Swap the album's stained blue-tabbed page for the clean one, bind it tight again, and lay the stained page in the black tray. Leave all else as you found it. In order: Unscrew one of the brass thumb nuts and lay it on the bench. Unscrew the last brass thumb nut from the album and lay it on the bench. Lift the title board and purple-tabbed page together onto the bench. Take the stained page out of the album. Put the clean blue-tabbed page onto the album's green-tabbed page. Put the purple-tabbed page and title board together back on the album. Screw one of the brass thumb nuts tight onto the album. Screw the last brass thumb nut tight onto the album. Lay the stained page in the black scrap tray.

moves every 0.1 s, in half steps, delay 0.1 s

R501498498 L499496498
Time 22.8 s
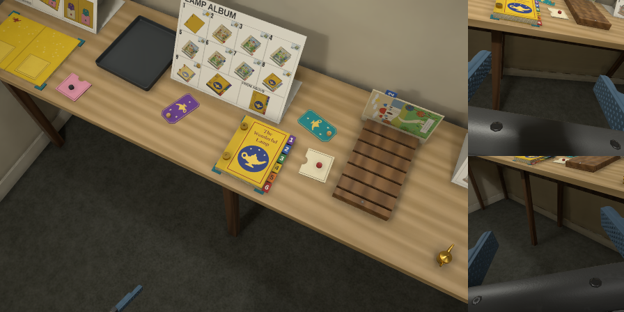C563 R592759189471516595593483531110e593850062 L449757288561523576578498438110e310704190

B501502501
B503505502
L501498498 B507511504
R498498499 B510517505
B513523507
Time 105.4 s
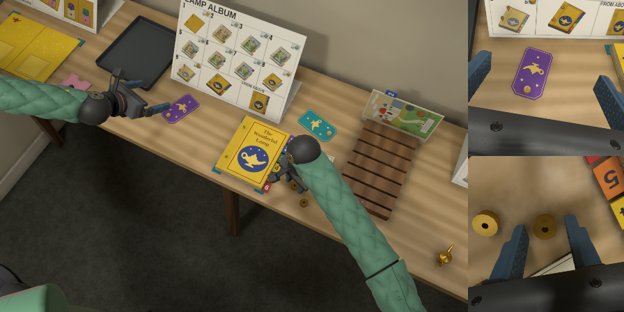C563 R537796378500600500435500576040e589747263 L433754435555558560574500432110e290668380

R501478498
R499460502500518500500
R498442508500554500500
R498440529500578500505
R498456558500580500500
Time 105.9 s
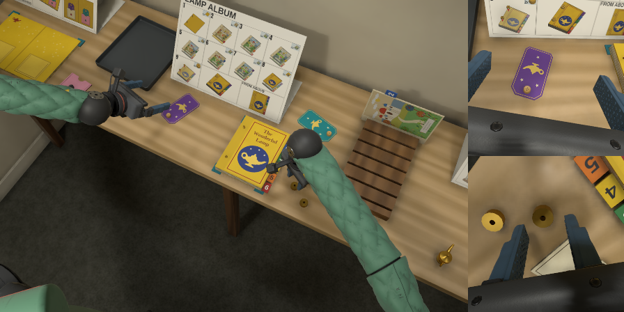C563 R537786381500600500462500593040e588743266 L433754435555558560574500433110e290668379

R495482582500570500500
R496494595501564498500e463492591
R496496595501558498500 Le510502509
R496496593502556499500
R498500589502556499500
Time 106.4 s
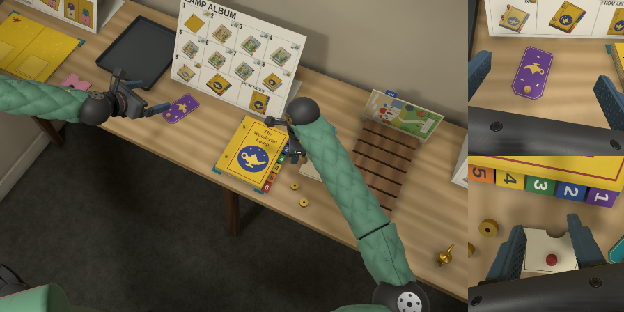C563 R537783404500600500519500598045e580740286 L433754435555558560574500432110e290668379

R498518572500554500500
R497520553502544501500
R499512525502524499500
hold
hold
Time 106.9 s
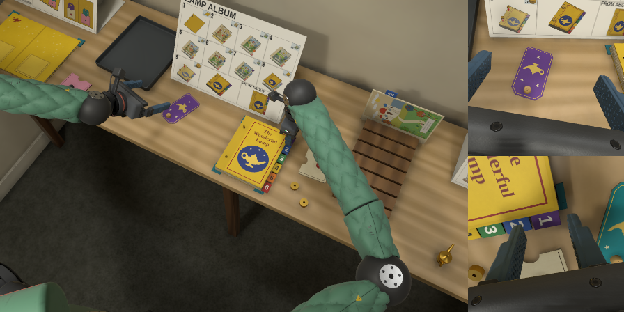C563 R536787416500600500547500588045e575741296 L433754435555558560574500432110e290668379

hold
R501498498
hold
R503498497
R503498497
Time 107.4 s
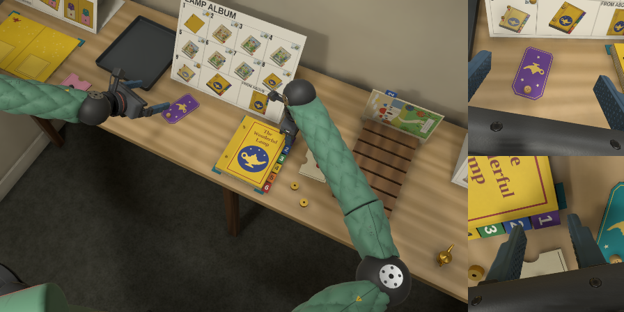C563 R536787416500600500547500588045e575741296 L433754435555558560574500433110e290668379

hold
hold
R501512496499500502494
R502526494
R502530494
R501520496
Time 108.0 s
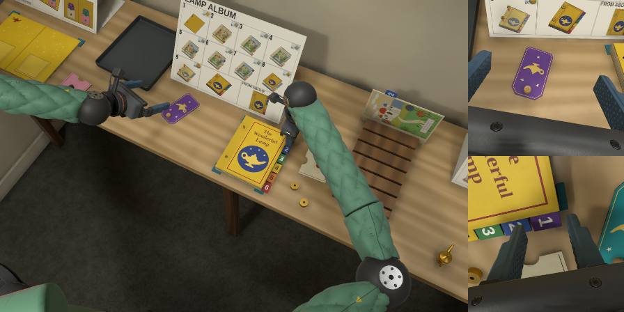C563 R537791416500600500547501588039e575743295 L433754435555558560574500432110e290668379

R501510496
hold
hold
hold
R501500498500498500461
hold
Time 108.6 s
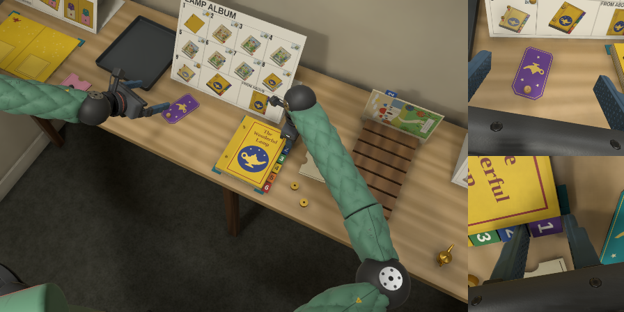C563 R537793416499600500547501588039e575744295 L433754435555558560574500432110e290668380

hold
hold
R501492496
R501478496
R501462498
R499456498
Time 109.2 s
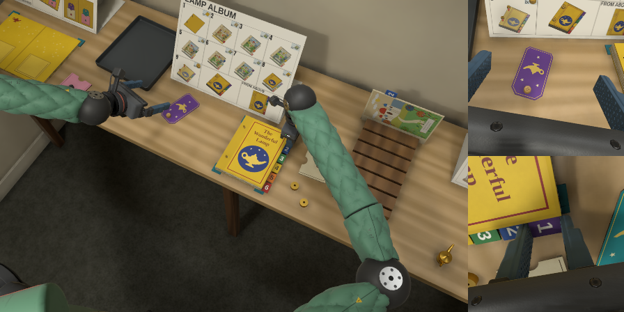C563 R537791416500600500546500589031e575743295 L433754435555558560574500432110e290668379

R499462498
R501478496
hold
hold
hold
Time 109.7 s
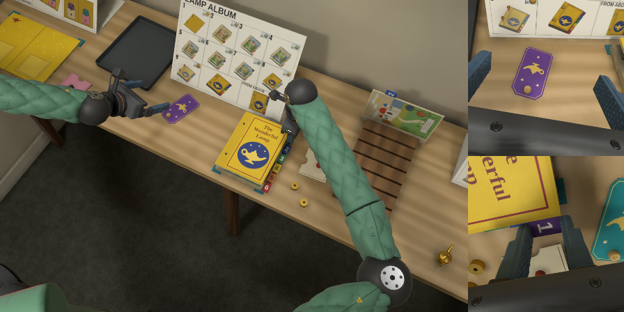C563 R537785415500600500546500589031e575741295 L433754435555558560574500432110e290668379

R540490484
R580484469
R603484459501502504500
R599492460
R601496460
